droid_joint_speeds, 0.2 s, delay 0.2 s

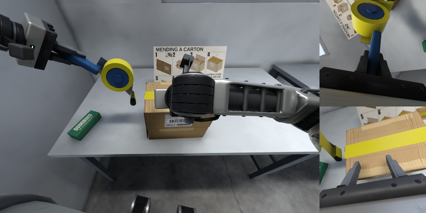R joints 78 15 -80 126 -142 101 85, 409 30 228, 69 19 -70, 24 -97 -2, 65. L joints 104 96 -82 122 -80 58 -112, 433 336 335, 69 -36 -63, -33 61 -72, 22. Torso joints 386. Base. Head 10 46. Camera 120 15 490, 69 12 -72, 18 -98 0

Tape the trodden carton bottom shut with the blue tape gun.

[0.00, 0.62, 0.45, -0.15, 0.80, -0.34, -0.25, 0.41, -0.10, -0.13, -0.04, -0.23, -0.18, 0.07, 0.90, 1.00, -0.025, 0.000, 0.000, 0.00, 0.00, 0.00]
